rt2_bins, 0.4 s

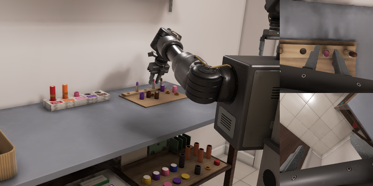R 572 -312 263, 0 0 -100, 0 100 0, 110. L 769 254 60, 38 14 -91, 34 -94 0, 32. Base. Camera -761 623 460, 94 -18 -29, -17 -98 5

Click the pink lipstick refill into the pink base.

0 128 128 128 128 128 128 0 128 127 128 128 128 128 254 128 128 128
